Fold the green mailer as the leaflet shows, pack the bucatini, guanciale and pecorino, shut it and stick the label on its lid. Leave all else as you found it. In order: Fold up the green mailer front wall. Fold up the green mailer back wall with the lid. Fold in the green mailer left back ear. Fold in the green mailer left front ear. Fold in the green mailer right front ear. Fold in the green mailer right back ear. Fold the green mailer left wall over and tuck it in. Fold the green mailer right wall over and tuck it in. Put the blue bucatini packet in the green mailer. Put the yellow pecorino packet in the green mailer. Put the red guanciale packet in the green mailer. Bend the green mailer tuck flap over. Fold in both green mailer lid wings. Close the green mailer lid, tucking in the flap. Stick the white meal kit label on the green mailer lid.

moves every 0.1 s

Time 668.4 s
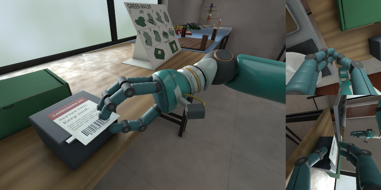C533 R488537295411524460478403491030t500476646i512523647m488523646e606524282 L412515269501600499586499552000t500505644i512496646m488497646e382448200 E468533

R490503496
hold
hold
hold
Rt500505500i500496500m500497500
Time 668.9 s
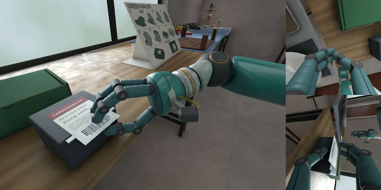C533 R486538294411524461478403491030t500476646i512523647m488523646e605525283 L412515269501600500586499552000t500505644i512496646m488497646e382448200 E468533

Ri500495500m500496500
Rt500505500i500495500
Rt500505500i500495500m500496500
Rt500505500i500495500m500496500
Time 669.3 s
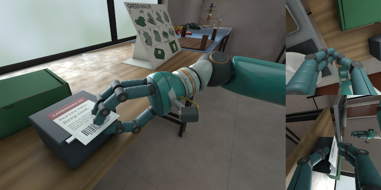C533 R486538294411524461478403491018t500482646i512517647m488519646e605525283 L412515269501600500586499552000t500505644i512496646m488497646e382448200 E468533

Rt500505500i500495500m500496500
Rt500505500i500495500m500496500
Rt500505500i500495500m500496500
Rt500505500i500495500m500496500
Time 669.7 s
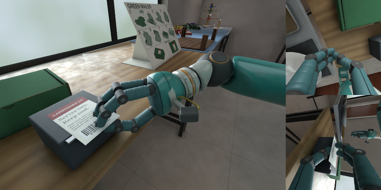C533 R486538294411524461478403491008t500488646i512512647m488514646e605525283 L412515269501600500586499552000t500505644i512496646m488497646e382448200 E468533

Rt500505500i500495500m500496500
Rt500505500i500495500m500496500
Rt500505500i500494500m500496500
Ri500499500m500496501
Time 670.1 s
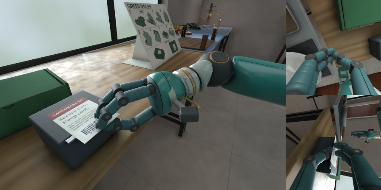C533 R487538294411524461478403491000t500492646i512508648m488510646e605525283 L412515269501600499586499552000t500505644i512496646m488497646e382448200 E468533

Rt500502499i500499499m500496500
Rt500503499i500497499m500499500
Rt500506497i500493497m500497498
Rt500510495i500489496m500495497
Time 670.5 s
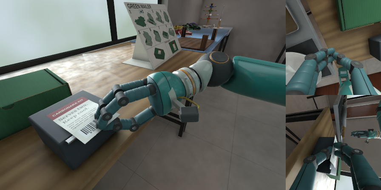C533 R486538294411524461478403491000t500493646i512508647m488509647e605525283 L412515269501600500586499552000t500505644i512496646m488497646e382448200 E468533

Rt500513494i500488495m500493496
hold
hold
Rt500511495
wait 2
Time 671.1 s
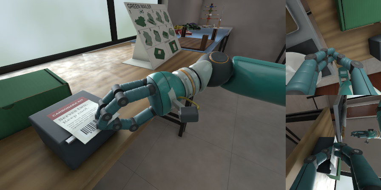C533 R486538294411524460478403491000t500494646i512507647m488508646e605525283 L412515269501600500586499552000t500505644i512496646m488497646e382448200 E468533

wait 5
R500499500
R500496500
R500492501
R499487501
